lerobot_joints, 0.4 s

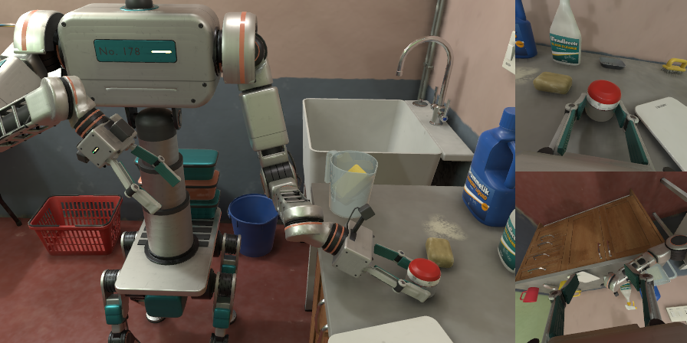R joints 66 13 -62 107 -137 86 -25, 487 137 189, 14 69 -71, -99 14 -5, 100. L joints 17 14 8 92 101 96 34, 555 667 30, 21 91 -37, 98 -22 0, 61. Torso joints 361. Camera 1204 361 661, -86 -3 -50, -4 100 0
{"right_j1.pos": 65.8, "right_j2.pos": 12.8, "right_j3.pos": -61.6, "right_j4.pos": 106.5, "right_j5.pos": -136.7, "right_j6.pos": 85.8, "right_j7.pos": -25.2, "right_grip.pos": 69, "left_j1.pos": 16.6, "left_j2.pos": 13.8, "left_j3.pos": 8.1, "left_j4.pos": 92.4, "left_j5.pos": 100.5, "left_j6.pos": 95.9, "left_j7.pos": 33.7, "left_grip.pos": 42, "t1.pos": 360.9}

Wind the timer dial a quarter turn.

{"right_j1.pos": 65.8, "right_j2.pos": 12.9, "right_j3.pos": -61.6, "right_j4.pos": 106.5, "right_j5.pos": -136.6, "right_j6.pos": 85.8, "right_j7.pos": -25.2, "right_grip.pos": 69, "left_j1.pos": 15.9, "left_j2.pos": 14.1, "left_j3.pos": 7.6, "left_j4.pos": 90.9, "left_j5.pos": 100.5, "left_j6.pos": 94.1, "left_j7.pos": 37.2, "left_grip.pos": 60, "t1.pos": 361.0}
